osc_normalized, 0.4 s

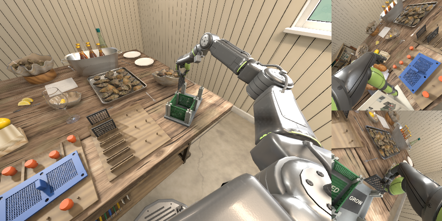R 636 -390 197, 14 -11 -98, 76 65 4, 0, tips 15 39 124, 24 53 125, 5 52 125, -10 42 56, -22 42 51. L 354 413 324, 1 -1 -100, -100 0 -1, 96, tips 15 12 123, 21 -106 124, 4 -106 125, -13 -107 122, -28 -104 102. Base. Camera 95 -34 545, 64 -30 -71, -42 -91 0

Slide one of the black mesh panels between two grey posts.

[0.002, 0.000, -0.065, -0.006, 0.020, 0.014, 1.00, -0.009, -0.001, 0.000, 0.000, 0.000, 0.000, 0.001, -0.008, -0.006, 0.000, 0.000, 0.000, 0.000, 0.000, 0.000, 0.002, 0.000, -0.001, 0.000, 0.000, 0.000, -1.00, 0.000, 0.000, 0.000, 0.000, 0.000, 0.000, 0.000, 0.000, 0.000, 0.000, 0.000, 0.000, 0.000, 0.000, 0.000, 0.000, 0.000, 0.000]
